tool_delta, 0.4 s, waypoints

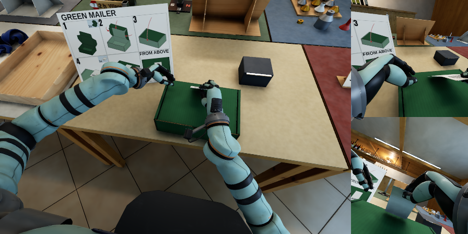R 76 389 347, -24 46 85, 24 -82 52, 0, tips 13 34 104, 17 42 105, 4 43 105. L -26 415 407, 76 65 -3, -4 0 -100, 6, tips 13 -30 104, 17 -49 106, 3 -49 106. Base. Head 11 50. Camera 558, -2 85 53, 100 3 0

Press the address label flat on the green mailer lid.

R497459496499501503500t502514494i499489495m500496498 L525514545500500500501t500500500i500500500m500500500 B500500500
